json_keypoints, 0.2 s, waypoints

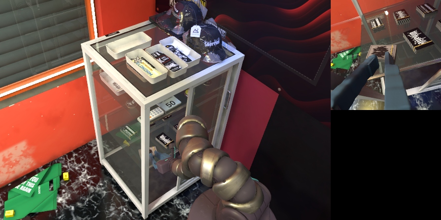R 167 612 43, 6 85 -52, 99 -10 -6, 20. Camera -498 -210 1417, 47 54 -70, 78 -62 5
{"arm": {"points": [160.3, 509.7, 105.1, 147.5, 614.2, 44.3, 187.1, 610.1, 41.9]}}

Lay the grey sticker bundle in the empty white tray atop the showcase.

{"arm": {"points": [161.1, 516.2, 92.0, 147.5, 620.4, 30.8, 187.1, 616.6, 28.5]}}
